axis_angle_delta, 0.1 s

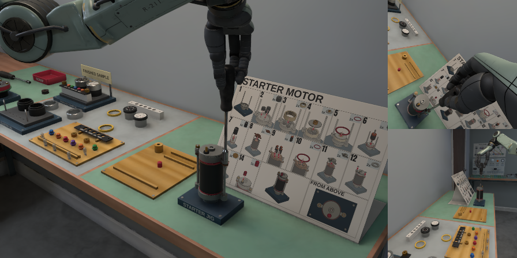R 732 82 331, -1 0 -100, 17 99 0, 20, tips 18 46 149, 28 81 152, 5 88 151, -16 63 143. Base. Camera 764 -689 580, -10 90 -42, 99 11 -1

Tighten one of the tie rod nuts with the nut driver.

position: -0.2 0.5 -0.1; rotation: 0.00 0.00 -1.00 18.5; gripper: 0.5; thumb: 0.1 1.1 -0.3; index: 0.0 -0.4 -0.1; middle: 0.0 -0.7 -0.2; ring: 0.0 -0.1 0.0
base: 0.0 0.0 0.0
